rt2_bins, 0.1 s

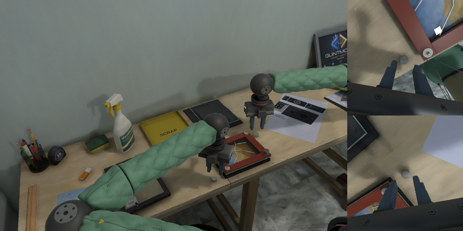R 683 -95 58, -1 0 -100, -39 -92 0, 33. L 561 191 57, 0 0 -100, -75 -66 0, 33. Camera -35 563 844, 75 -29 -60, -42 -90 -9

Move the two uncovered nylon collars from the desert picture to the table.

0 129 137 132 128 128 89 179 127 118 132 128 128 89 178
